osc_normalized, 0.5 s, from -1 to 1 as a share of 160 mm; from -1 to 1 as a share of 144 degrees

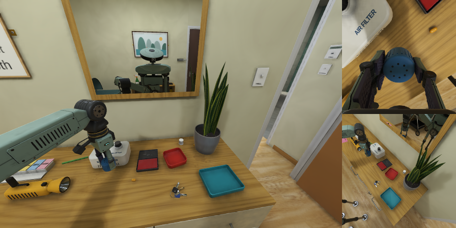R 649 171 107, 1 0 -100, -73 -68 -1, 49. Base. Camera 246 -19 505, 88 -19 -43, -21 -98 0

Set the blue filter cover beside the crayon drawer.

[-0.085, 0.008, -0.411, 0.001, 0.000, -0.029, 0.35, 0.000, 0.000, 0.000]
